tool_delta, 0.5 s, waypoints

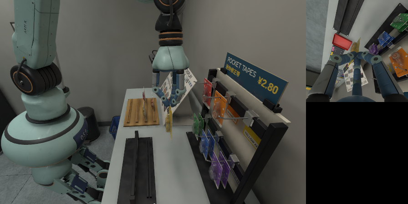R 44 221 357, 1 98 -20, 100 -1 3, 0, tips 0 -8 146, 5 4 146, -6 4 146. Base. Camera 530, -1 53 85, 100 2 0

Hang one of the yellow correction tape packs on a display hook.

R441559506500499500507t500515491i482488487m517489488 B500500500
